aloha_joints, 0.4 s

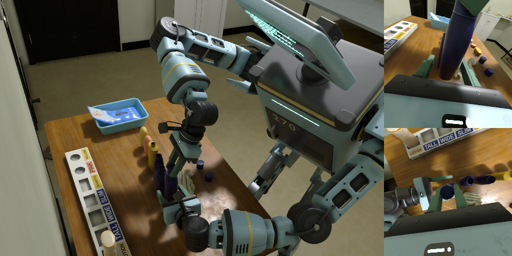R joints 149 32 -117 115 83 -74 102, 524 -161 883, 34 -13 -93, -35 -94 0, 28. L joints 85 -3 -57 49 117 -68 92, 524 -165 774, -33 -91 -24, -94 34 0, 64. Torso joints 322. Base. Camera 989 350 1598, -56 -54 -62, -73 68 7
[1.487, -0.044, -0.997, 0.854, 2.043, -1.189, 1.608, 0.58, 2.598, 0.566, -2.041, 2.014, 1.449, -1.292, 1.788, 0.25, 0.322, 0.000, 0.000, 0.000]

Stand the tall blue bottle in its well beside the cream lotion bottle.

[1.487, -0.046, -0.997, 0.848, 2.044, -1.190, 1.604, 0.58, 2.650, 0.557, -1.994, 1.853, 1.567, -1.328, 1.590, 0.00, 0.322, 0.000, 0.000, 0.000]
